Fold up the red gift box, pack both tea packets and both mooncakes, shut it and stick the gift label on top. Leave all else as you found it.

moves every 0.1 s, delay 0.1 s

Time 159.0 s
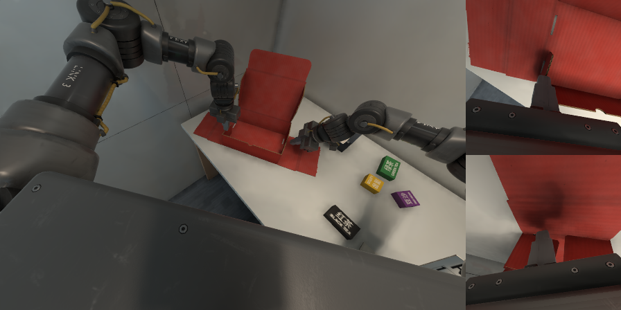C559 R567643353466588534478527406000e633567288 L492631363501600505593500463000e437537349

R513499480500481482500
R514499480500480482500
R515499482500479483500
R516499483499479484500
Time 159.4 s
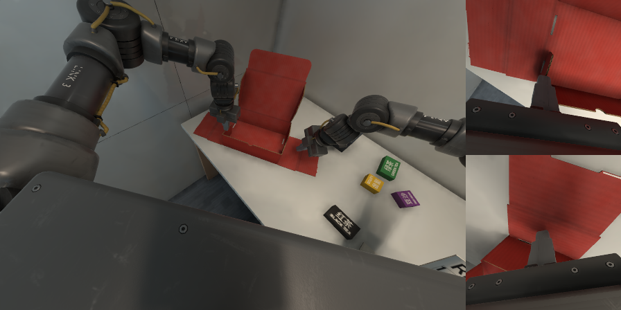C559 R572642345479594528507530405000e633560290 L492631363502600505593500463000e438537349

R517499484499478485500
R517499485499477487500
R519499486498476488500e503487498
R520499487498476489500e503487497
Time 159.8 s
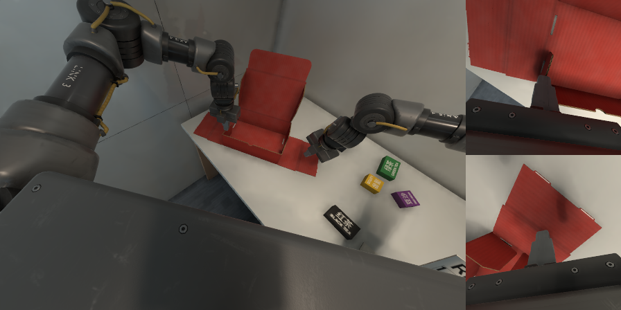C559 R580641336492597523546524415000e633555291 L493631363502600505593500463000e438537349

R519499489498476490500e504488496
R520499489497476490500
R521499490497476490500
R521500491497476491500
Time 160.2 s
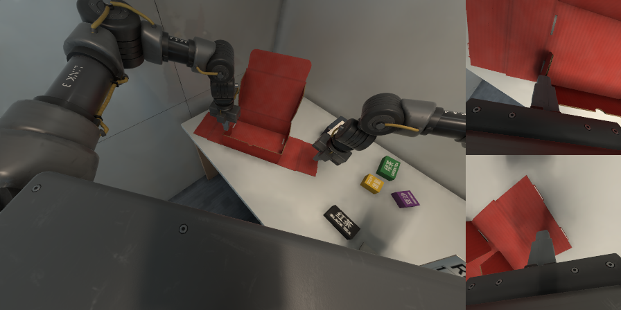C559 R587641332499598520572515432000e635550289 L493631363502600505593500463000e438537349

R520509491497477492500
R517518493498480493500
R511522496499488495500
R504520500
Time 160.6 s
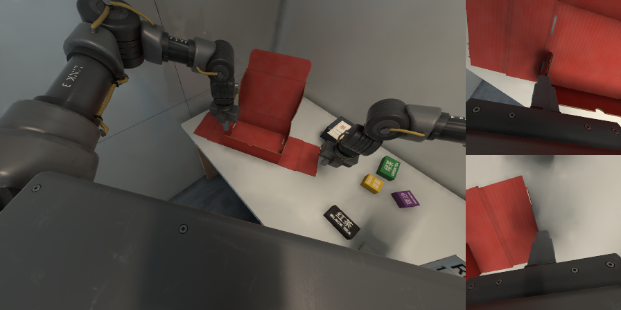C559 R595644327505598517592503460000e638550286 L492631363502600505593500463000e438537349

R499514502
R498510502
R499507503
R499507503
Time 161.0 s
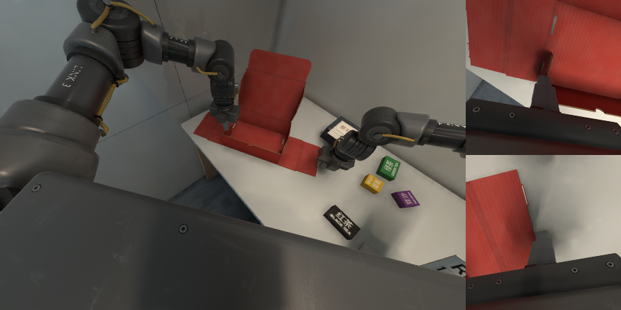C559 R595649327506598517592502461000e637554286 L493631363502600505593500463000e438537349

hold
hold
R495505505
R491503508
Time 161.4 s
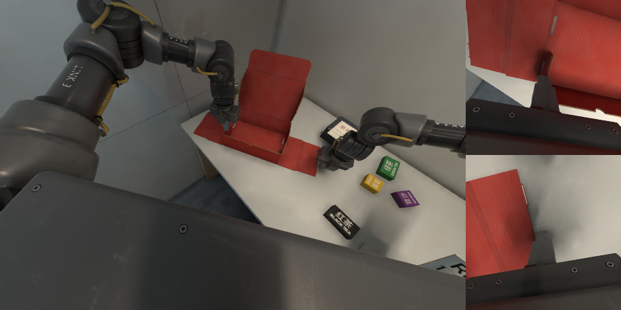C559 R595649327506598517592501461000e637555287 L493631364502600505593500463000e438537349

R490501509
R491498508
R492493507
R492488505
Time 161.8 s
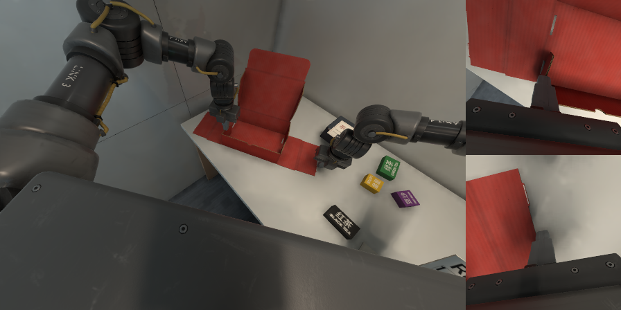C559 R593649328507598516592500461000e635554289 L492631364501600505593501463000e437537348

R491483505501500503500
R489482506
R487481507501500505500e502486499
R490481506502500504500
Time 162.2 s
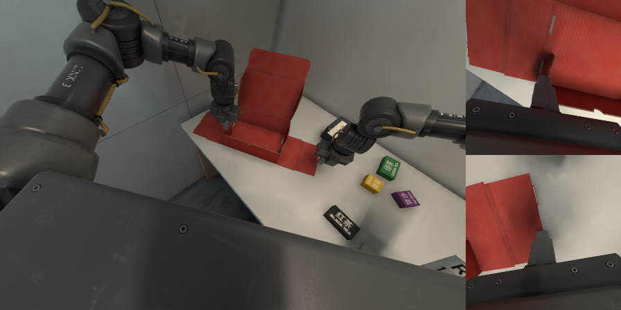C559 R591643329505598517592502461000e635551289 L492631364501600506593501463000e437537348

R490484506502500505500
R487488507502500505500
R484493509501500505500
R481498510501500504500
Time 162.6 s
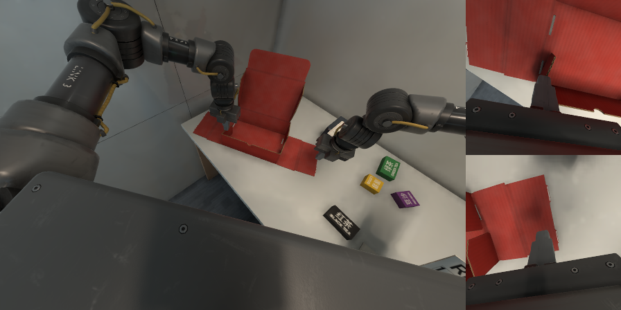C559 R586636331498598520592510461000e636547288 L492632364502600506593501463000e437537348

R480503511501500503500
R479505511
R481500510503500499500
R483493510506501495500
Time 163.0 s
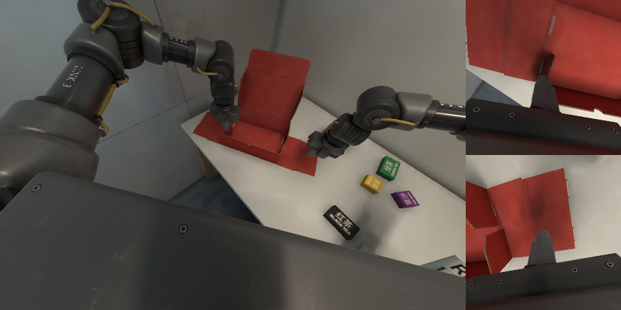C559 R578637334495598521591513461000e632548292 L492632364502600506593501463000e437537348

R482484510509501493500
R479480511509501492500e468474525
R476480512509501492500e457465529
R475483513508501492525e451462528
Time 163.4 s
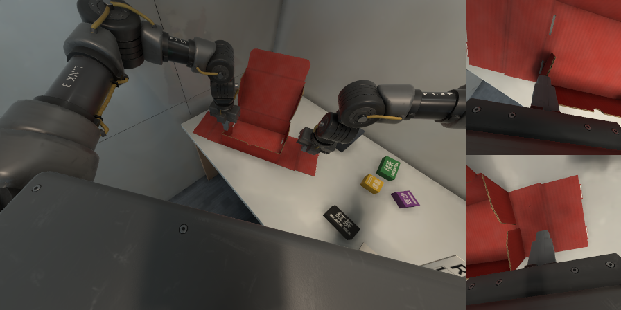C559 R570630338504594533592509462000e623543300 L492631364501600506593501463000e437537348

R479488511507501493500e454472523
R484492509505501494540e461479517
R485496509503500498535e475489510
R483500510502500502540
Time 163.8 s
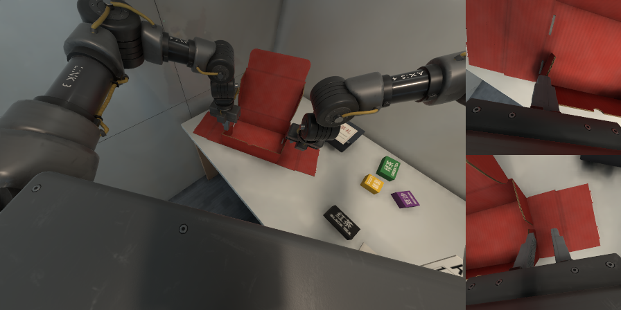C559 R562625341513590542592504461035e605531309 L493631364502600506593500463000e438537348

R482505509502500504528
R484508509502500504500
R490507506
R496503504
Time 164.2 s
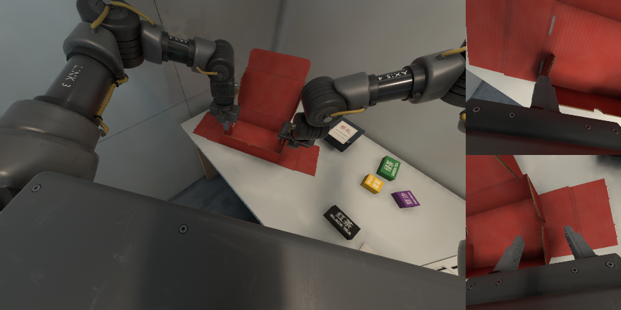C559 R555626344509589544592510461070e600532311 L493631364502600506593500463000e438537348

R499501502
hold
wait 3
R500500502
hold
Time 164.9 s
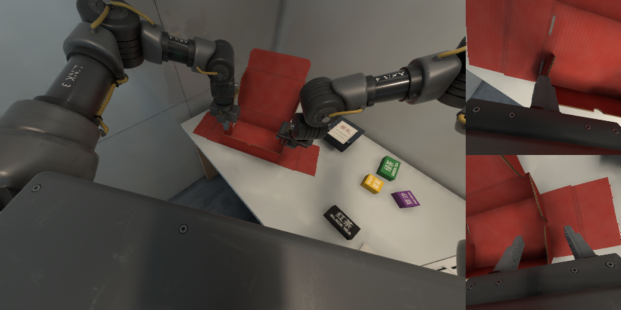C559 R555626344509589544592510461070e600532312 L493631364502600506593500463000e438537348

hold
hold
R518499494
R536496486
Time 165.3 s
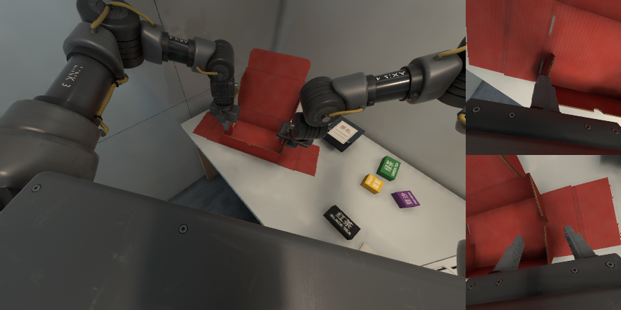C559 R555626344509589544592510461070e600532312 L493631364502600506593500463000e438537348

R547495482
R544497483499501502460e545496472
R529505491497508505460
R512514499496516510460
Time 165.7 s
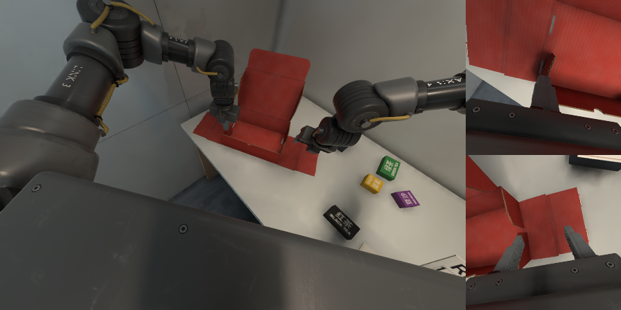C559 R572624337508590544591511460065e616531303 L492632364501600506593501463000e437537348

R502519503495521512460
R502520504494522513460
R502519504494522513470
R504520503494522513500
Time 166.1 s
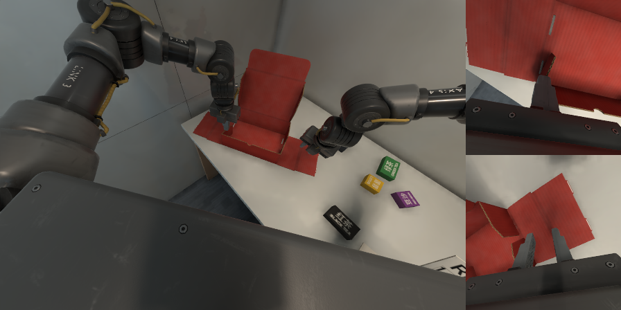C559 R574631337504593535573521435030e622536300 L493632364502600506593500463000e438537348

R507522501493520513500
R513523498491515511500
R520518493492501504500
R524509489494486497500e513499488
